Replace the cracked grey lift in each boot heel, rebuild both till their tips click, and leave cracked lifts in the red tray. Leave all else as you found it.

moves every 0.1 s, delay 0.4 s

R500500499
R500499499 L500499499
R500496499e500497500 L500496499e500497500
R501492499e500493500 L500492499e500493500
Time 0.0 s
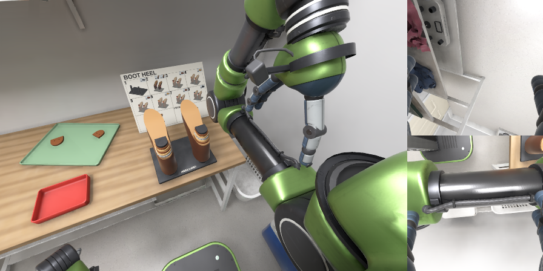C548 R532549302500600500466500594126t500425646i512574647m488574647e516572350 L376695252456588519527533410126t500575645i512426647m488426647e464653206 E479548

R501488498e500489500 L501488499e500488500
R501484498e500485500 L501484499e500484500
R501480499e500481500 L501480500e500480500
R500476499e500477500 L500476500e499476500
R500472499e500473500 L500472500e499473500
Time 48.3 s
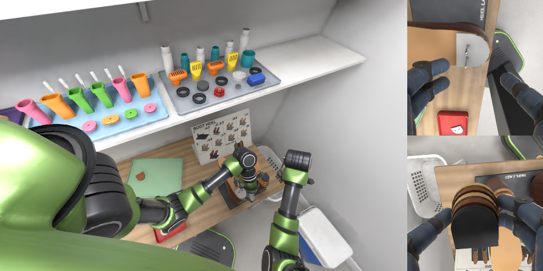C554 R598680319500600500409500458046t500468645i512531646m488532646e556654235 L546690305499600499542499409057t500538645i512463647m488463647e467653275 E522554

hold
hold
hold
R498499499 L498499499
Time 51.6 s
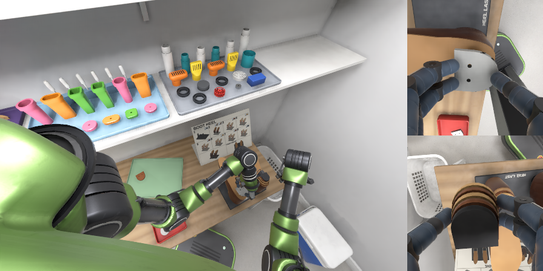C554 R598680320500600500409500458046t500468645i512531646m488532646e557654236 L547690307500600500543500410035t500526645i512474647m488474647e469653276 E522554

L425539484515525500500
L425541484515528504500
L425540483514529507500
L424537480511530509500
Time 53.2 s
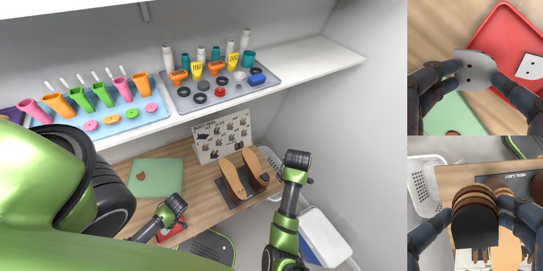C554 R599680320500600500409500458046t500468645i512531646m488532646e558654236 L458727284499597526446521419035t500526645i512474647m488474647e414639226 E522554

hold
hold
hold
L500500499
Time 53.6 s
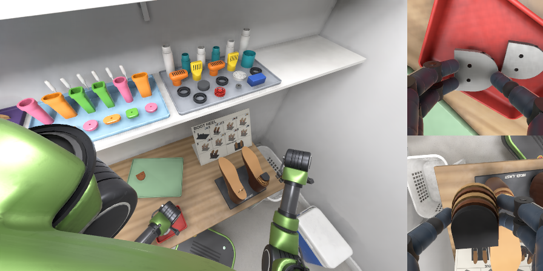C554 R599680320500600500409500458046t500468645i512531646m488532646e557654236 L450739281499596527439521423035t500526645i512474647m488474647e418637220 E522554

hold
Lt500482494i500515496
Lt500489496i500509497m500509497
L500499500t500502499i500498499m500497499
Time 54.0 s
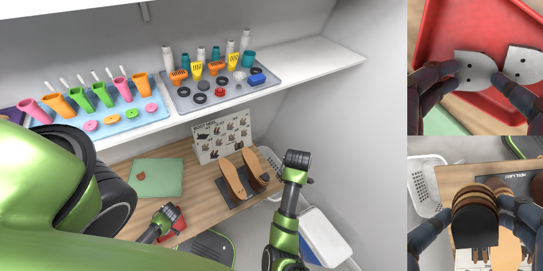C554 R599680320500600500409500458046t500468645i512531646m488532646e558654236 L450741281499596527439521423035t500526645i512474647m488474647e419638220 E522554

Rt500515497i500486497 L500497499t500511501i500490500m500490500
L500494499t500513501i500488500m500488500
L498482500500499500500t500510501i500490500
L499471506500497499500i500496500m500496500
L509471526499492498500
L521480548498486496500
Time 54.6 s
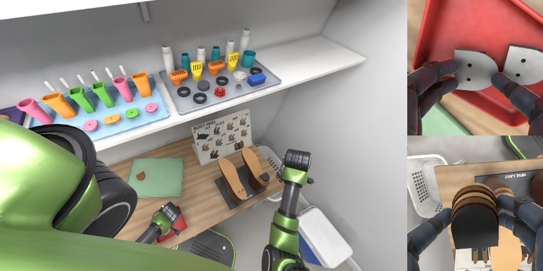C554 R599680320500600500409500458046t500468645i512531646m488532646e558654236 L450741282499596527439521423039t500528645i512472646m488472646e419638220 E522554

L535491565496482495500
L542500572495480495500
L533506576494475494500
L515510576494471493500
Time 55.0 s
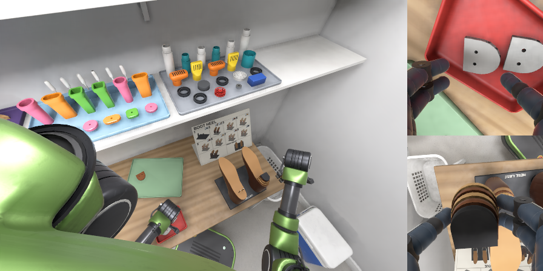C554 R599680320500600500409500458046t500468645i512531646m488532646e558654236 L451734284499596527442521421058t500538646i512463647m488463647e422637217 E522554

L480510565493468493500
L449507551494468494500
L426502535496472496500
L416498525500476498500
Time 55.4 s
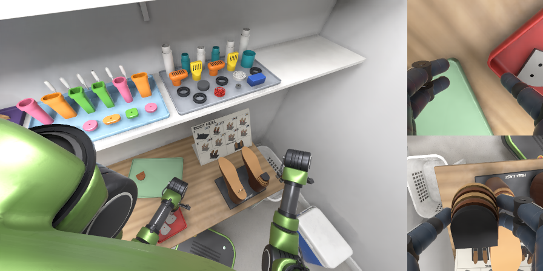C554 R599680320500600500409500458046t500468645i512531646m488532646e557654236 L462733305499598522462520410058t500538646i512463647m488463647e437649233 E522554

L412495520501479500500
L412494520502480501500
L414496525501479501500
L416500531500477501500
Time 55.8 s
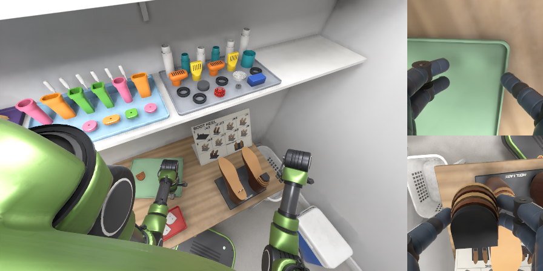C554 R599680320500600500409500458046t500468645i512531646m488532646e557654235 L452735324500599515496515401058t500538646i512463647m488463647e450654250 E522554

L418503536498474500500
L422505537495473498500
L439502530491476496500
L459498520488482494500
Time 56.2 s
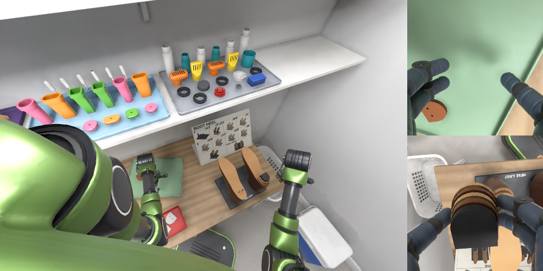C554 R599680320500600500409500458046t500468645i512531646m488532646e557654236 L424734332498599515520516403058t500538646i512463647m488463647e452655262 E522554

L479496509490489495500
hold
hold
hold
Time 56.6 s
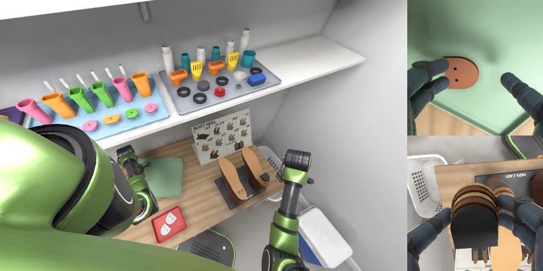C554 R599680320500600500409500458046t500468645i512531646m488532646e558654235 L399736344496599510547510412058t500538646i512463647m488463647e438652284 E522554

hold
L500499500
L500503500t500495500i500505500m500505500
L501511500
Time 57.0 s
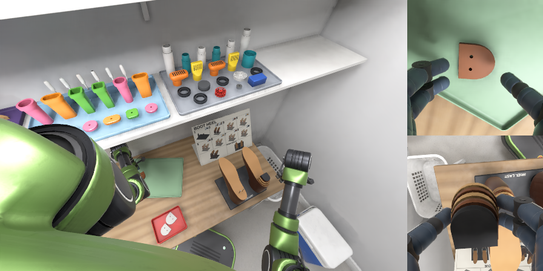C554 R599680320500600500409500458046t500468645i512531646m488532646e558654235 L395735346500600501555501417058t500538646i512463647m488463647e431648293 E522554

L501517499499500500500t500495500i500505500m500505500
L501518499t500495500i500505500m500505500
L501516499t500495500i500505500m500505500
L501512498t500494500i500505500m500505500
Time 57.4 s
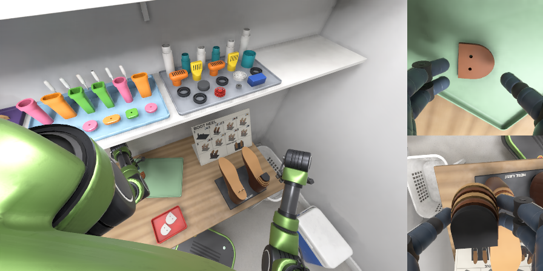C554 R599680320500600500409500458046t500468645i512531646m488532646e558654235 L394735346500600501555501417057t500538646i512464647m488464647e430648294 E522554

L500508499t500494500i500505500m500505500
Lt500494500i500505500m500505500
Lt500494500i500505500m500505500
Lt500499500i500505500m500506500
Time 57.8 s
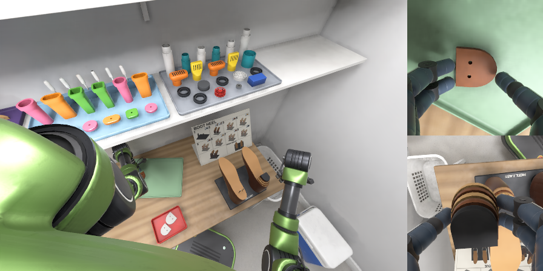C554 R599680320500600500409500458046t500468645i512531646m488532646e558654235 L395741346500600500555500417044t500531646i512470647m488470647e428647297 E522554

Lt500497499i500501500m500501500
Lt500491497i500506498m500506498
Lt500484495i500511497m500511497
Lt500480493i500514496m500514496
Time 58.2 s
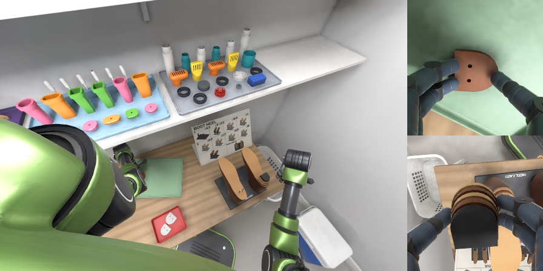C554 R599680320500600500409500458046t500468645i512531646m488532646e557654235 L394743346500600500555500417035t500526646i512474647m488474647e427646298 E522554

L501498498
L502488499501500501500
L507477502503500502500
L522469510509500506500m500515495
L540467516516500509500
L559467515518499508500
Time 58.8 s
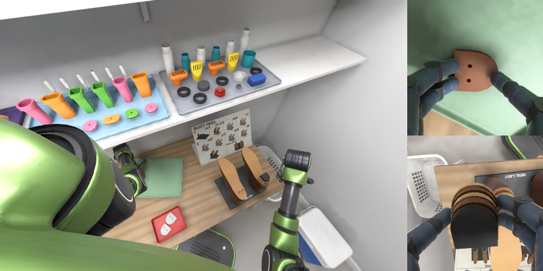C554 R599680320500600500409500458046t500468645i512531646m488532646e557654235 L394743346500600500555500417035t500526646i512474647m488474647e428646298 E522554

L572468510517499506500
L580469505514498502500
L582470501511498499500
L583471497508497496500
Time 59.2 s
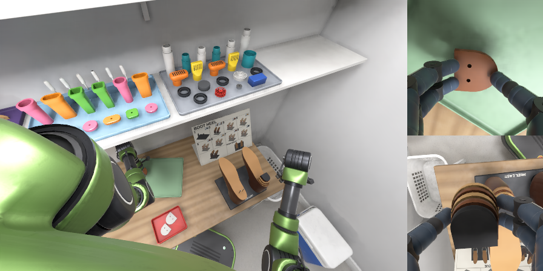C554 R599679320500600500409500458046t500468645i512531646m488532646e558654235 L402734350493599510555512417035t500526646i512474647m488474647e436651289 E522554

L583472493506497494500
L583473489503498492500
L582473485501498491500
L582473481499499491500
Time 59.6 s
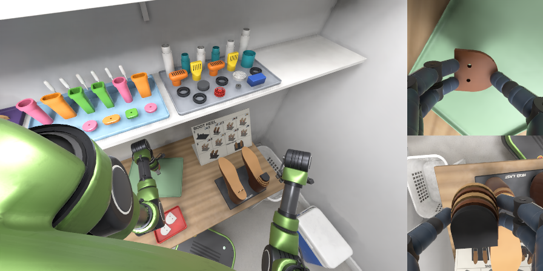C554 R599680320500600500409500458046t500468645i512531646m488532646e557654236 L426724353489596525556526422035t500526646i512474647m488474647e448655273 E522554

L581473478498500491500
L580473475496501491500
L578473472494501491500
L577473469493502492500
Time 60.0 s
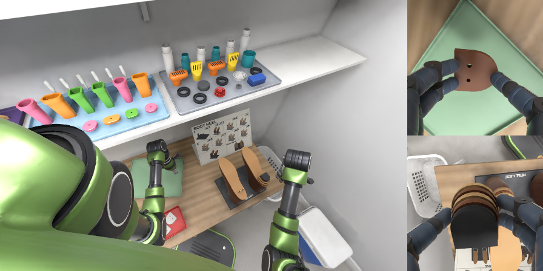C554 R599680320500600500409500458046t500468645i512531646m488532646e557654236 L453715349495596528560525424035t500526646i512474647m488474647e451655262 E522554

L576472466492503493500
L576472464491505495500
L575471463491506496500
L575470462491506498500
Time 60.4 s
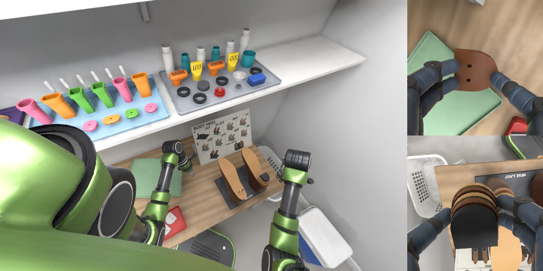C554 R599680320500600500409500458046t500468645i512531646m488532646e557654236 L478707342503597524562517423035t500526646i512474647m488474647e450655257 E522554

L574470462491506499500
L575471462491507501500
L576473462492508502500
L577477462493509504500
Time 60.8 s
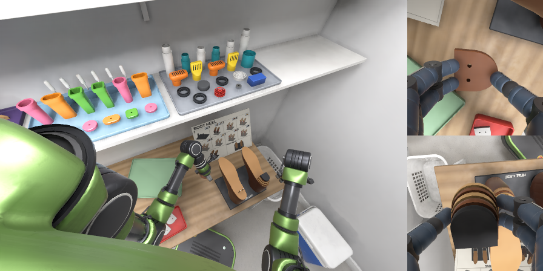C554 R599680320500600500409500458046t500468645i512531646m488532646e557654236 L503698330508599515559507419035t500526646i512474647m488474647e449655260 E522554

L575482463494509506500
L563496468495508506500
L547509476496507505500
L528513485
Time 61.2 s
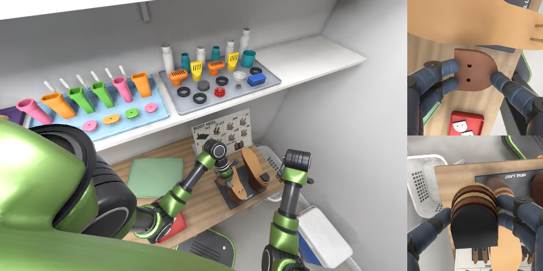C554 R599680320500600500409500458046t500468645i512531646m488532646e557654236 L526689318507600506552501415035t500526646i512474647m488474647e454655268 E522554

L513509492499502501500
hold
hold
hold
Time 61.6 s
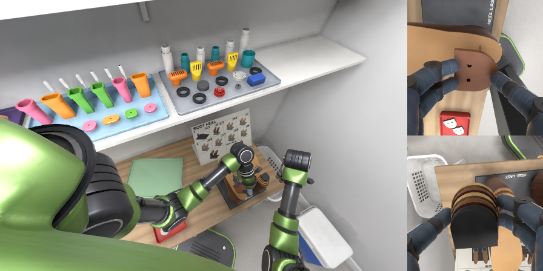C554 R598680320500600500409500458046t500468645i512531646m488532646e557654236 L545688309500600500544500410035t500526646i512474647m488474647e467653276 E522554

hold
L499500499
L498501498
L498502497
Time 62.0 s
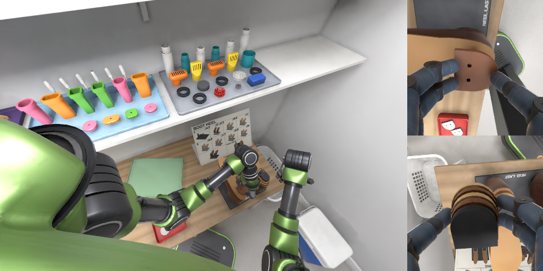C554 R598680320500600500409500458046t500468645i512531646m488532646e557654236 L548690308500600500544500410035t500526646i512474647m488474647e470653277 E522554

L498504498
L498506498
L498507499
L499507499
L499507499
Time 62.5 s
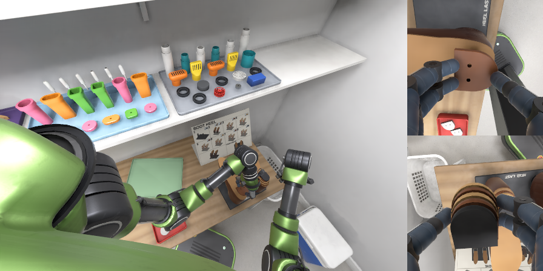C554 R598680320500600500409500458046t500468645i512531646m488532646e557654236 L547691307500600500544500410035t500526646i512474647m488474647e469653277 E522554

L499507499
L499507499
L499507499
L499507499
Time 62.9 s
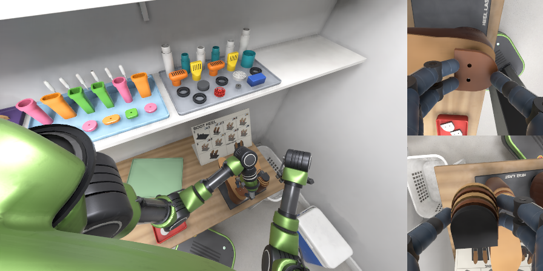C554 R598680320500600500409500458046t500468645i512531646m488532646e557654236 L547693307500600500544500410035t500526646i512474647m488474647e469653276 E522554

L499508499
L499507499
L499507499
L499507499
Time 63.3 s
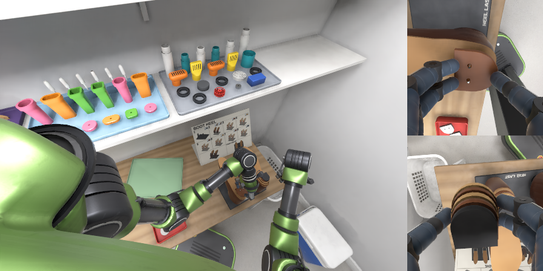C554 R598680320500600500409500458046t500468645i512531646m488532646e557654236 L547695307500600500544500410035t500526646i512474647m488474647e468653276 E522554

L499507499
L499507499
L499507499
L499507500
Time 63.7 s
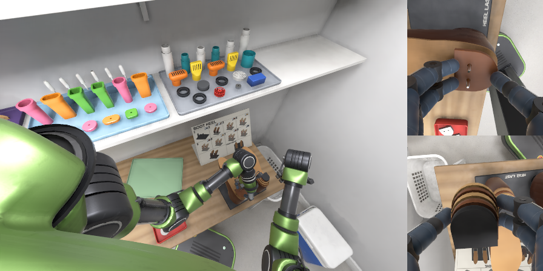C554 R598680320500600500409500458046t500468645i512531646m488532646e557654236 L547698307500600500544500410035t500526646i512474647m488474647e468653276 E522554

L499507500
L499507500
hold
hold
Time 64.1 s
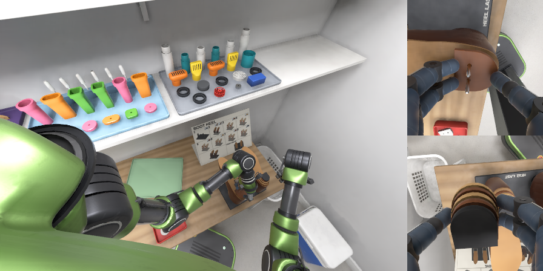C554 R598680320500600500409500458046t500468645i512531646m488532646e557654236 L547700307500600500544500410035t500526646i512474647m488474647e468653276 E522554

hold
hold
L500499499t500488496i500509497m500509497
L500498499t500501499i500498499m500498499
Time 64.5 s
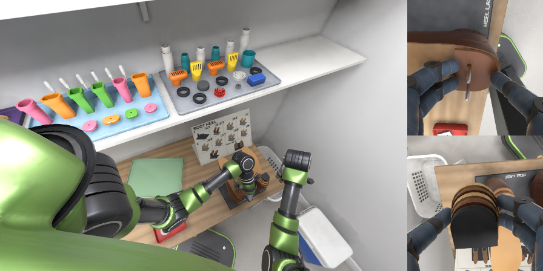C554 R598680320500600500409500458046t500468645i512531646m488532646e557654236 L547703307500600500544500410035t500526646i512474647m488474647e468653276 E522554

L499494499t500511500i500490500m500490500
L499483499t500513500i500489500m500488500
Ri500486496 L497469498m500490500
L487458490t500505500m500496500
R497499499 L474454480500500499500t500501500
R488500497 L457466467
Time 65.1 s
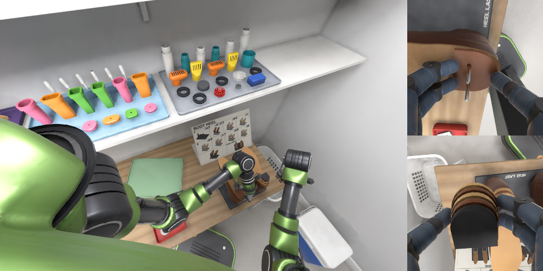C554 R598680320500600500409500458046t500468645i512531646m488532646e557654236 L547702307500600500544500410039t500528645i512472647m488472647e468653276 E522554

R476502494 L442481457
R459504490 L433493451
R445506487 L429499449500501501500
R435507485 L428501449
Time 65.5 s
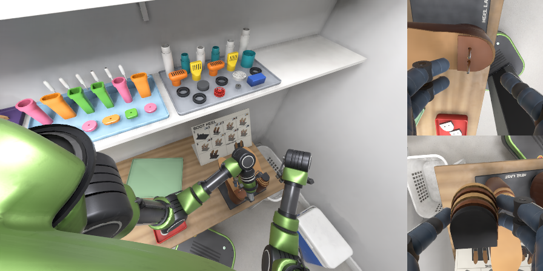C554 R598680320500600500409500458046t500468645i512531646m488531646e557654235 L544691305500600500544500410058t500538645i512463647m488463647e465654274 E522554

R431508484 L429501449
R430508484 L430501449499501501500
R430509485 L433501451
R431511484 L441501457
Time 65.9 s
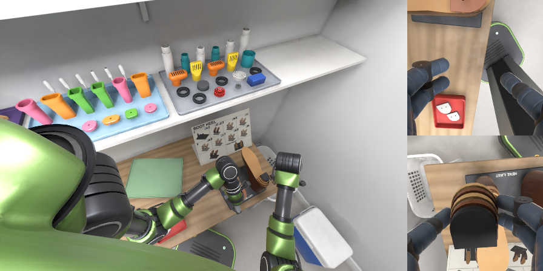C554 R588681318500600500409500458046t500468645i512531646m488531646e554655231 L525686291501600500543500410058t500538645i512463647m488463647e447655262 E522554

R435514485 L453500465500501500500
R450520488 L470500478
R468523492
R484519496 L495500496
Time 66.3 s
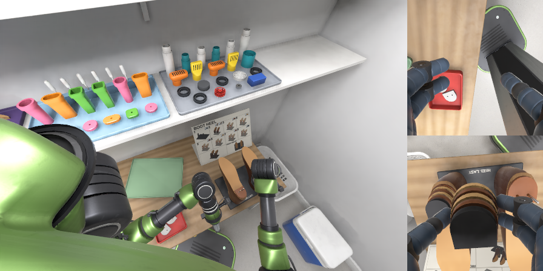C554 R566684314501600500409501458046t500468645i512531646m488531646e553656224 L502687275500600500543500409058t500538645i512463647m488463647e423650248 E522554

hold
hold
hold
hold
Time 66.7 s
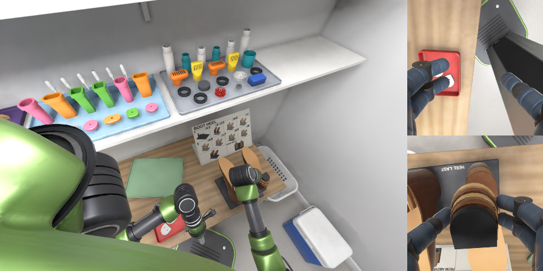C554 R549689310501600500409501458046t500468645i512531646m488531646e554656222 L491687267501600500542500409058t500538645i512463647m488463647e409642241 E522554

hold
hold
hold
R501499499 L501500499
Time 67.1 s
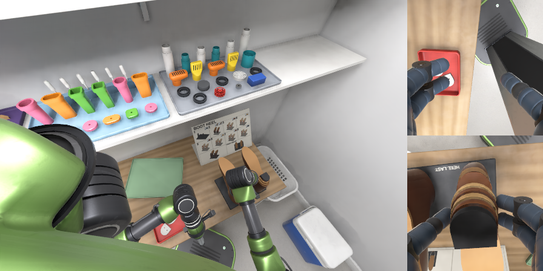C554 R546692309500600500409500458046t500468645i512531646m488531646e554656221 L490687266500600500542500409058t500538645i512463647m488463647e408641240 E522554

hold
R501499499
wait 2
R501501499
R501502498
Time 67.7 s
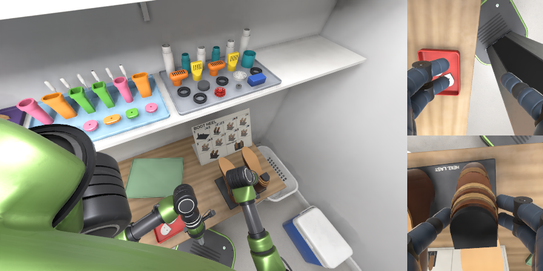C554 R547692309500600500409500458046t500468645i512531646m488531646e554656221 L490687266500600500542500409058t500538645i512463647m488463647e408642241 E522554

R501504498
R501506498
R500507498
R500507499
R500507499
R500507499
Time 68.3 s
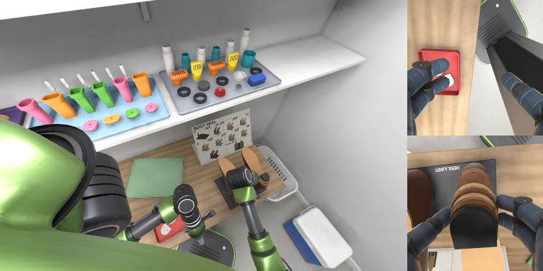C554 R547693309500600500409500458046t500468645i512531646m488531646e554656221 L490687266500600500542500409058t500538645i512463647m488463647e408642241 E522554

R500507499
R500507499
R500507499
R501507499
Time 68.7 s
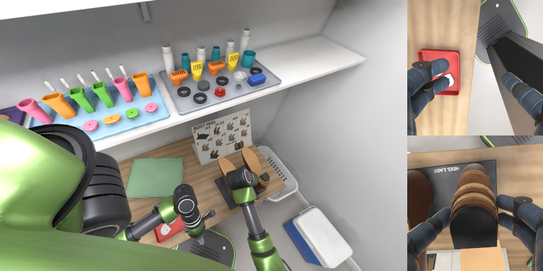C554 R547695309500600500409500458046t500468645i512531646m488531646e554655220 L490687266500600500542500409058t500538645i512463647m488463647e408642241 E522554

R501507499
R501507499
R500507499
R500507499
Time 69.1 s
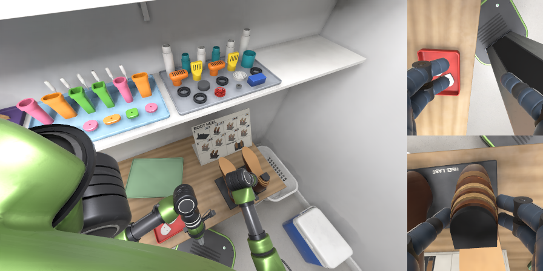C554 R547698309500600500409500458046t500468645i512531646m488531646e554655220 L490687266500600500542500409058t500538645i512463647m488463647e408642241 E522554

R500507499
R500507499
R500507499
R500506499
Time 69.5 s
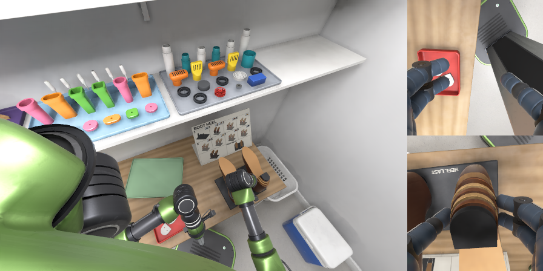C554 R547700309500600500409500458046t500468645i512531646m488531646e554655219 L490687266500600500542500409058t500538645i512463647m488463647e408642241 E522554

hold
hold
hold
Rt500510498i500491498m500491498
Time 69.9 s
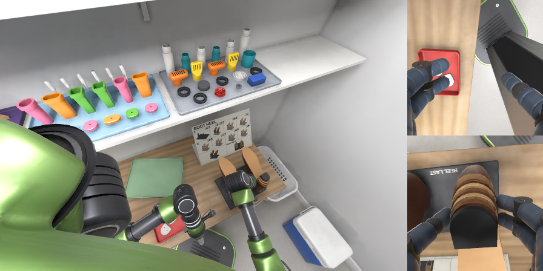C554 R547703309500600500409500458046t500468645i512531646m488531646e554655219 L490687266500600500542500409058t500538645i512463647m488463647e408642241 E522554

R500499499t500502500i500498500m500498500
Rt500499500i500501500m500501500
R500498499t500498500i500502500m500502500
R501497499t500497500i500503500m500504500
R501495499t500495500i500505500m500505500
R500489499t500491500i500509500m500509500
R500481500i500508500
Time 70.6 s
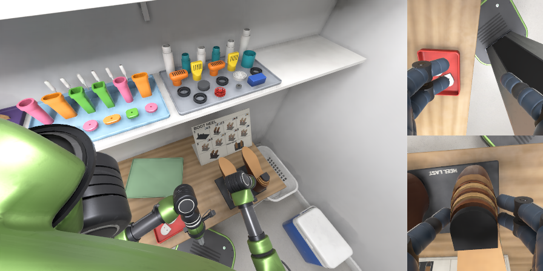C554 R547703309500600500409500458049t500466645i512532646m488533646e554655219 L490687266500600500542500409058t500538645i512463647m488463647e408642241 E522554

R501468500i500506500
R505459502 L500500499
R518465507
R530479513
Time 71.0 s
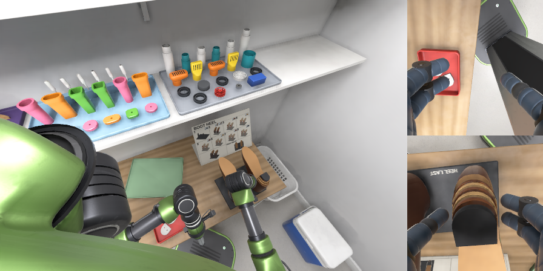C554 R547701309500600500409500458063t500459645i512538646m488539646e554655219 L490687266500600500542500409058t500538645i512463647m488463647e408642241 E522554

R532496513
R525507511
R515513506
R507513502
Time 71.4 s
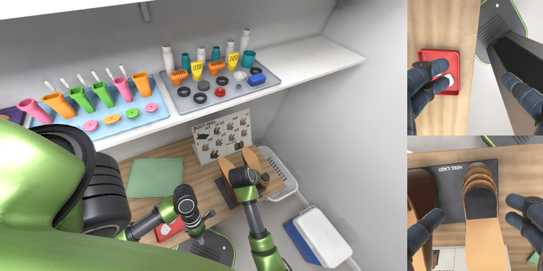C554 R550690310500600500409500458069t500456645i512542646m488542646e554656221 L490687266500600500542500409058t500538645i512463647m488463647e408641241 E522554

R502509500
hold
Ri500500501m500500501
hold
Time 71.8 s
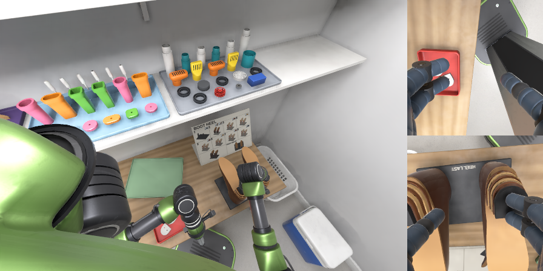C554 R557692314500600500409500458069t500456645i512542646m488542646e553656223 L490687266500600500542500409058t500538645i512463647m488463647e408641241 E522554

Ri500501501m500501501
Ri500501501m500501501
R501498498
R502486498
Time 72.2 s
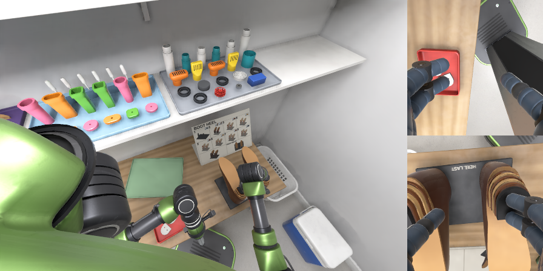C554 R558693314499600500409499457069t500456645i512542646m488542646e553656224 L490687267500600500542500409058t500538645i512463647m488463647e408641241 E522554

R508469495i500501501m500501501
R517451493
R524446489i500499500m500499500
R525451489
